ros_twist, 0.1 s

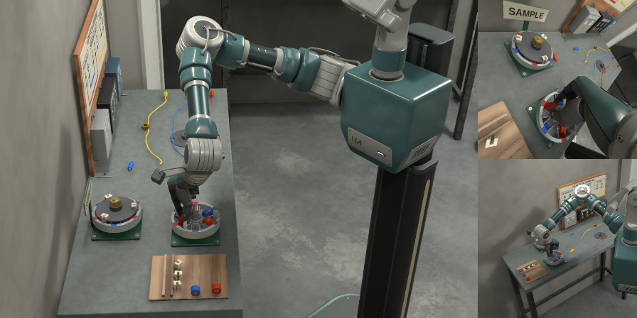R 512 -191 59, 2 14 -99, -16 -98 -14, 3, tips 15 33 124, 16 58 125, 7 45 63, -10 42 56, -22 42 51. Base. Camera 1256 846 1063, -55 -62 -55, -75 66 1

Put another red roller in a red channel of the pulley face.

twist: {linear: {x: 0.000, y: 0.007, z: -0.012}, angular: {x: -0.41, y: 0.05, z: 0.00}}
gripper: {position: 0.000}
thumb: {thumb_x: 0.000, thumb_y: 0.000, thumb_z: 0.000}
index: {index_x: 0.000, index_y: 0.000, index_z: 0.000}
middle: {middle_x: 0.000, middle_y: 0.000, middle_z: 0.000}
ring: {ring_x: 0.000, ring_y: 0.000, ring_z: 0.000}
little: {little_x: 0.000, little_y: 0.000, little_z: 0.000}
cmd_vel: {linear: {x: 0.000, y: 0.000}, angular: {z: 0.00}}
